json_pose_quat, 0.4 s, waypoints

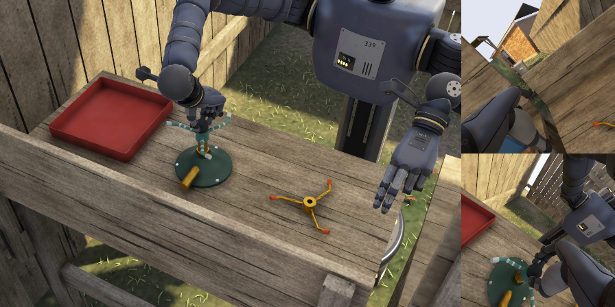R 530 -212 151, 0 1 -100, -100 -6 0, 22, tips 16 27 124, 24 64 125, 6 64 125, -10 42 56, -22 42 51. L 530 248 202, 31 -3 -95, -95 -6 -30, 96, tips 15 12 123, 23 -106 124, 6 -106 125, -10 -40 66, -21 -39 60. Camera 1260 359 980, -59 -39 -71, -56 83 1
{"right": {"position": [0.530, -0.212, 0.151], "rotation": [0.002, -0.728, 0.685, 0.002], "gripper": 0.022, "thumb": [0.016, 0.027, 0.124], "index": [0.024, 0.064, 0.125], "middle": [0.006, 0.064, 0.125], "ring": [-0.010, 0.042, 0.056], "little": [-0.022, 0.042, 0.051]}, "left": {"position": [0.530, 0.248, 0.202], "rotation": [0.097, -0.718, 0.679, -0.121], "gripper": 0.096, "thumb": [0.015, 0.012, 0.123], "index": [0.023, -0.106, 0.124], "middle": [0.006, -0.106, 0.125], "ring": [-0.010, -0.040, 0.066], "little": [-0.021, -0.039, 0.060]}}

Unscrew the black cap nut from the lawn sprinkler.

{"right": {"position": [0.529, -0.212, 0.151], "rotation": [0.001, -0.726, 0.688, 0.000], "gripper": 0.024, "thumb": [0.016, 0.025, 0.124], "index": [0.024, 0.066, 0.125], "middle": [0.006, 0.066, 0.125], "little": [-0.021, 0.041, 0.052]}, "left": {"position": [0.529, 0.249, 0.202], "rotation": [0.097, -0.718, 0.678, -0.122], "middle": [0.005, -0.106, 0.125]}}
